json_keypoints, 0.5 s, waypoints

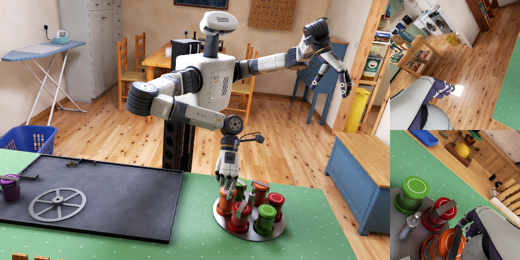R 510 -421 93, 0 0 -100, 59 -81 0, 40, tips 14 9 124, 14 83 125, 6 45 62, -10 43 56, -22 42 51. L 629 -19 415, 0 0 -100, -100 0 0, 96, tips 15 12 123, 21 -106 124, 4 -106 125, -13 -107 122, -28 -104 102. Base. Camera 920 -1146 684, -57 71 -42, 75 65 9
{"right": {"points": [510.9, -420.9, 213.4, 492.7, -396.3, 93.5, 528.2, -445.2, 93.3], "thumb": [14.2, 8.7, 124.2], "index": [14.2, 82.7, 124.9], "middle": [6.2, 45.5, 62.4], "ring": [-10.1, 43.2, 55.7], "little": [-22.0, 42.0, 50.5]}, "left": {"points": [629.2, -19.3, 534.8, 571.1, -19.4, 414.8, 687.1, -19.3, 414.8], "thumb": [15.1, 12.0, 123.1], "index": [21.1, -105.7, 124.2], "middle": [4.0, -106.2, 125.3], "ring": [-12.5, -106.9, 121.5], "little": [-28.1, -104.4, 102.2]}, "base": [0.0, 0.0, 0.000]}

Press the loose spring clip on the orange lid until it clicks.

{"right": {"points": [511.0, -421.0, 200.8, 496.7, -401.9, 80.9, 524.3, -439.8, 80.7], "thumb": [14.1, 9.6, 124.2], "index": [14.2, 82.6, 125.9], "middle": [6.2, 45.5, 62.3], "ring": [-10.2, 43.5, 55.6], "little": [-21.6, 42.0, 50.5]}, "left": {"points": [629.2, -19.2, 534.5, 571.2, -19.3, 414.5, 687.2, -19.2, 414.5]}, "base": [0.1, 0.0, 0.000]}
